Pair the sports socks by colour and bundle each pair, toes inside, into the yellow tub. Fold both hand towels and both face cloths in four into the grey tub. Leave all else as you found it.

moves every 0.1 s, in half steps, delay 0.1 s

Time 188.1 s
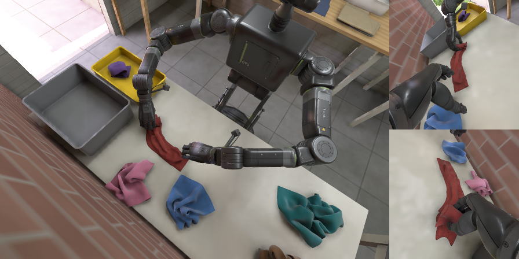C565 R462717359501600499514498401021t515528625i521564625m504565625r487564622l472566610e470673459 L518690308497600501588503453090t515506624i521400625m504400625r487401622l473401605e616646300

R502500499t503529488i499485495m500492497
R503498498t503523489i499487495
R503498498t503523489i500486495m501494498r500498500l500499500
R502498496t503523488i500485495m501493498l500498500
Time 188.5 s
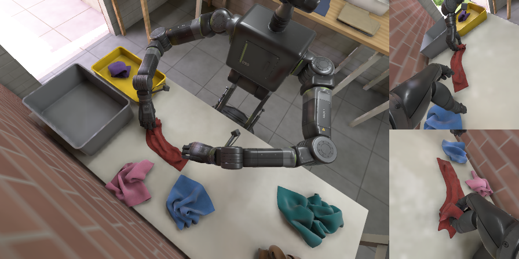C565 R462718358501600499514499401004t516542621i520560624m504561624r487560622l472561609e470673458 L518690308498600501588503453090t515506624i521400625m504400625r487401622l473401605e616646300

Rt503524488r500498500
R503498498i499484494m500492497r500498500l500498500
R503498498t503525487i499483494r500498500l500498500
Rt503526487m500492497r500498500
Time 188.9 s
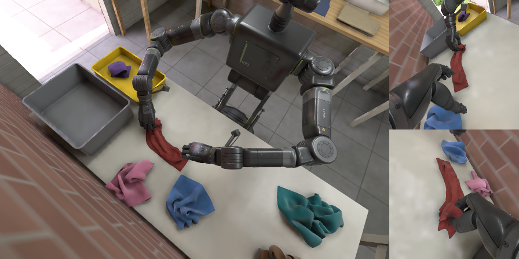C565 R462717358501600499514499401003t516542622i521560624m504560624r487558622l472559609e470674458 L518690308498600501588503453090t515506624i521400625m504400625r487401622l473401605e616646300

hold
Ri498483493m500492497r501498499l500499500
Rt503527486m500491497
Ri498482493l500499500
Rr500498500
Rl500499500
Rt503528486
L506496501
R499488496i498482493m501491497l500499500 L521492504500496500500e521488494
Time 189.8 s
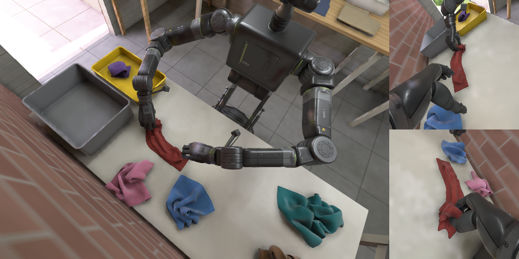C565 R462717357501600499514498401003t516541622i521559625m504559625r488555622l472556610e470674457 L518690308497600501588503453090t515506624i521400625m504400625r487401622l473401605e616646300

R495476491i498481492r500498500 L539488505499494498500
R496468488t503528485m501490496 L549486507499494498500
R500464490t504529485 L551486506499494498500
R503464490 L549486507499494498500
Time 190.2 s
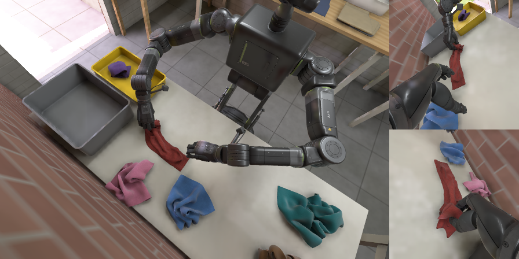C565 R461714356501600499514499401003t515541623i518559625m504558625r487554622l472555610e469673456 L524688309498600500590502456090t515506624i521400625m504400625r487401622l473401605e622644299

R503462490 L546486507500494497500
R505462491 L545486508500494497500
R507460492 L545486508500494497500
R509462493 L545486508500494500500
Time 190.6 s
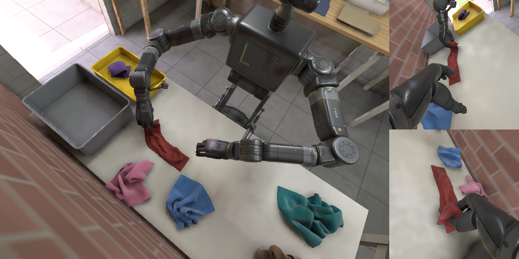C565 R462707354500600499514499401003t515541623i518559625m504558625r487554622l472555609e468671453 L533686311500600500592500460090t515506624i521400625m504400625r487401622l473401605e632642298

R509460493 L545486508500492500500
R514458492 L542486508500492500500
R518456491 L540486509500494500500
R525456490 L540486509500494500500
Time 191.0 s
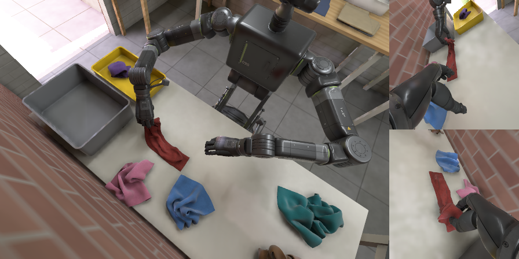C565 R463699352500600499514499401003t515541623i518559625m504558625r487554622l472555609e467669451 L542683312500600500594500465090t515506624i521400625m504400625r487401622l473401605e641641299

R530454489 L540486509500494500500
R536452487 L540486509502494499500
R540450486 L539488510502492499500e536486507
R545450485 L537488512500492500500
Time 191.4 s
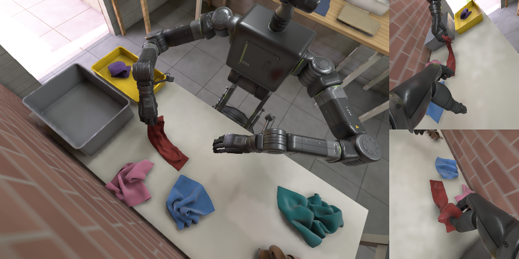C565 R469690350500600498514498401003t515541623i518559625m504558625r487554622l472555609e466667447 L550681314500600500595500469090t515506624i521400625m504400625r487401622l473401605e649640300

R543452487 L534486511500494500500
R528468493 L523490507
R512486499
hold
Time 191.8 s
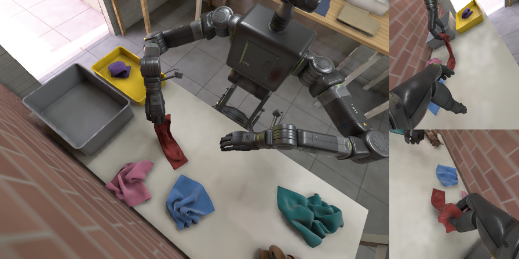C565 R477681347500600499514499401003t515541623i518559625m504558625r487554622l472555609e466665442 L556679316500600500596500474090t515506624i521400625m504400625r487401622l473401605e656638302

hold
hold
hold
R501498502
R500500503
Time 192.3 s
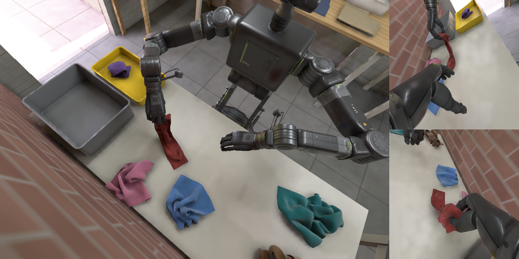C565 R477681347500600499514499401003t515541623i518559625m504558625r487554622l472555609e466665442 L556679316500600500596500473090t515506624i521400625m504400625r487401622l473401605e656638302

hold
hold
hold
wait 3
R514468492 L502498503
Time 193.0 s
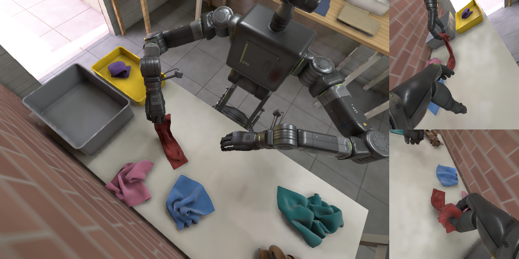C565 R477681347501600499514499401003t515541623i518559625m504558625r487554622l472555609e466665442 L556679316500600500596500473090t515506624i521400625m504400625r487401622l473401605e656638302

R526440485
R531426481 L503498500
R530432484
R527436489
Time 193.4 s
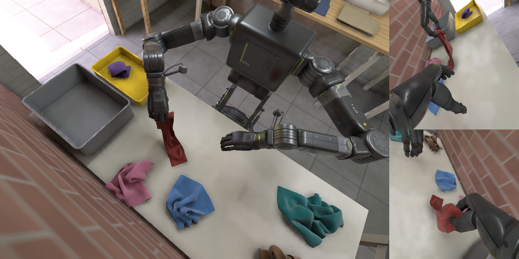C565 R482670344500600499514498401003t515541623i518559625m504558625r487554622l472555609e465661436 L557679316500600500596500473090t515506624i521400625m504400625r487401622l473401605e656638302

R522440496
R517444499
R514450505
R512456509
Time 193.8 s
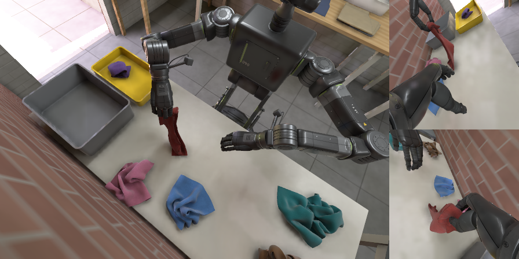C565 R486658343500600499514499401003t515541623i518559625m504558625r487554622l472555609e465656429 L557679316500600500596500473090t515506624i521400625m504400625r487401622l473401605e656638302

R509458511
R507460515
R508462519500498500500
R507466525
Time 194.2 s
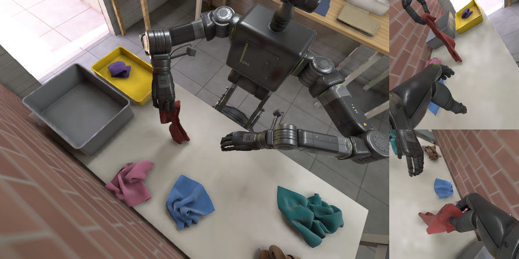C565 R488650345500600499514499401003t515541623i518559625m504558625r487554622l472555609e464651427 L557679316500600500596500473090t515506624i521400625m504400625r487401622l473401605e656638302

R505468529
R505470532503500500500
R504472538503498500500
R501476540
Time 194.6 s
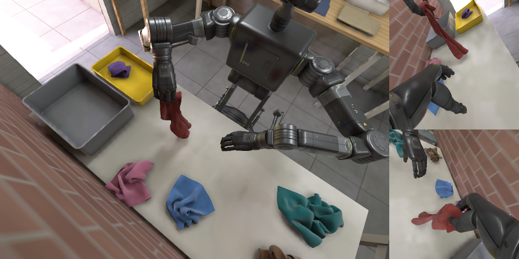C565 R488644351500600500515500401003t515541623i518559625m504558625r487554622l472555609e463648428 L557679316500600500596500473090t515506624i521400625m504400625r487401622l473401605e656638302

R499482541
R499490528
hold
hold
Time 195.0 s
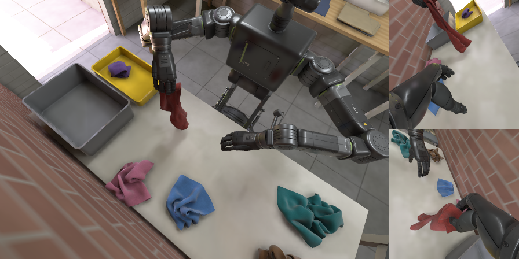C565 R488641358500600500516500401003t515541623i518559625m504558625r487554622l472555609e462647433 L557679316500600500596500473090t515506624i521400625m504400625r487401622l473401605e656638302

hold
hold
hold
hold
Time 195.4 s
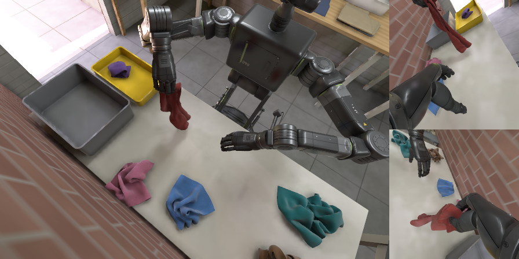C565 R488641358500600500516500401003t515541623i518559625m504558625r487554622l472555609e462647433 L557679316500600500596500473090t515506624i521400625m504400625r487401622l473401605e656638302

hold
hold
hold
hold
